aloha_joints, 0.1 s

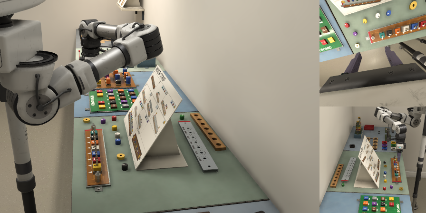R joints -37 107 -92 100 -73 86 122, 265 511 217, 0 0 -100, 22 -97 0, 69. Torso joints 673. Base. Camera 570 -756 670, -2 92 -39, 100 4 4
[-0.639, 1.870, -1.604, 1.737, -1.281, 1.493, 2.133, 0.63, 0.673, 0.000, 0.000, 0.000]

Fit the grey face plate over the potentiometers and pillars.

[-0.624, 1.931, -1.518, 1.680, -1.205, 1.593, 1.951, 0.63, 0.673, 0.000, 0.000, 0.000]
